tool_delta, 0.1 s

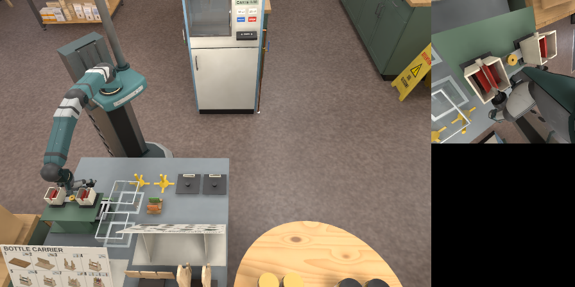R -645 1112 712, 59 67 44, -76 65 1, 35, tips 15 12 125, 15 81 125, 6 44 71. Base. Camera 2067, -4 76 64, 100 5 0

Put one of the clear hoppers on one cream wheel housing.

R498500501500500500499t500500500i500500500m500500503 B500500500
